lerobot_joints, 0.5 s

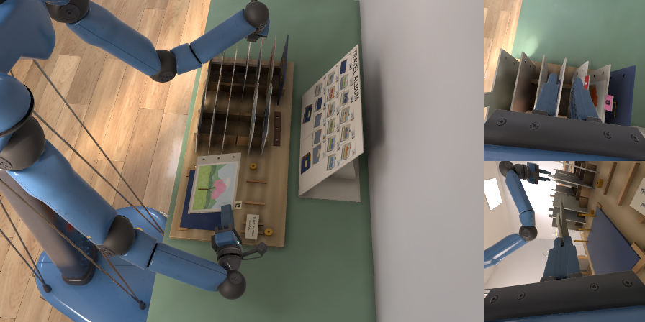R joints 13 17 58 82 -108 147, 480 -95 120, -11 99 -5, 28 -2 -96, 2. L joints 23 28 87 -33 -102 -129, 533 540 201, -6 55 -83, 99 -6 -11, 24. Torso joints 723. Base. Camera 545 -805 1399, -2 57 -82, 100 4 0
{"right_j1.pos": 13.4, "right_j2.pos": 16.7, "right_j3.pos": 58.1, "right_j4.pos": 81.9, "right_j5.pos": -108.1, "right_j6.pos": 146.8, "right_grip.pos": 2, "left_j1.pos": 23.4, "left_j2.pos": 28.4, "left_j3.pos": 86.9, "left_j4.pos": -32.8, "left_j5.pos": -101.9, "left_j6.pos": -129.5, "left_grip.pos": 26, "t1.pos": 722.9, "forward.pos": 0.0, "left.pos": 0.0, "turn_left.pos": 0.0}

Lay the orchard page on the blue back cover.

{"right_j1.pos": 14.4, "right_j2.pos": 17.9, "right_j3.pos": 46.0, "right_j4.pos": 80.2, "right_j5.pos": -108.6, "right_j6.pos": 152.0, "right_grip.pos": 0, "left_j1.pos": 23.4, "left_j2.pos": 28.4, "left_j3.pos": 86.9, "left_j4.pos": -32.9, "left_j5.pos": -101.9, "left_j6.pos": -129.5, "left_grip.pos": 26, "t1.pos": 722.9, "forward.pos": 0.1, "left.pos": 0.0, "turn_left.pos": 0.0}
